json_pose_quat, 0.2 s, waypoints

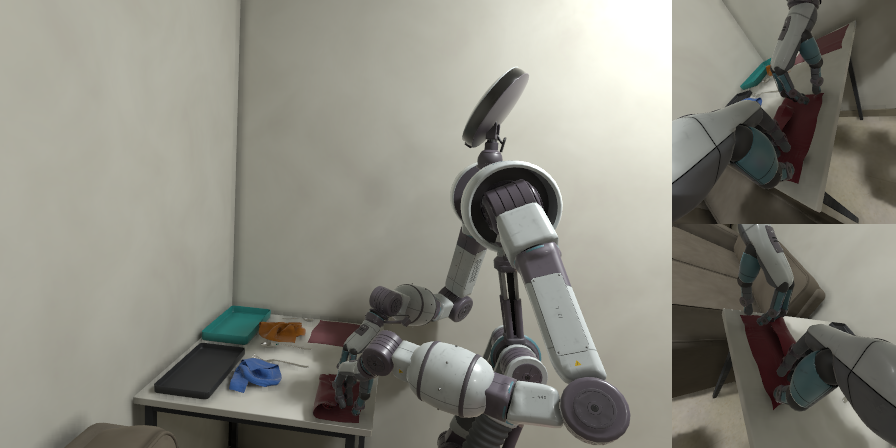R 386 64 36, 2 2 -100, 68 73 3, 17, tips 21 39 153, 30 77 155, 6 77 154. L 379 235 37, 7 -7 -100, -69 72 -10, 19, tips 21 -38 153, 30 -78 154, 6 -78 154. Base. Camera 266 1400 704, 16 -98 -14, -98 -17 6
{"right": {"position": [0.386, 0.064, 0.036], "rotation": [0.006, 0.367, 0.930, 0.012], "gripper": 0.017, "thumb": [0.021, 0.039, 0.153], "index": [0.030, 0.077, 0.155], "middle": [0.006, 0.077, 0.154]}, "left": {"position": [0.379, 0.235, 0.037], "rotation": [0.020, -0.371, 0.927, -0.044], "gripper": 0.019, "thumb": [0.021, -0.038, 0.153], "index": [0.030, -0.078, 0.154], "middle": [0.006, -0.078, 0.154]}, "base": [0.000, 0.000, 0.000]}

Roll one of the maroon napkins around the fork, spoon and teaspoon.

{"right": {"position": [0.385, 0.067, 0.033], "rotation": [0.005, 0.363, 0.932, 0.015], "gripper": 0.022, "thumb": [0.021, 0.035, 0.153], "index": [0.029, 0.081, 0.155], "middle": [0.006, 0.081, 0.154]}, "left": {"position": [0.378, 0.233, 0.034], "rotation": [0.017, -0.371, 0.928, -0.040], "gripper": 0.026, "thumb": [0.021, -0.033, 0.153], "index": [0.030, -0.083, 0.154], "middle": [0.006, -0.083, 0.154]}}
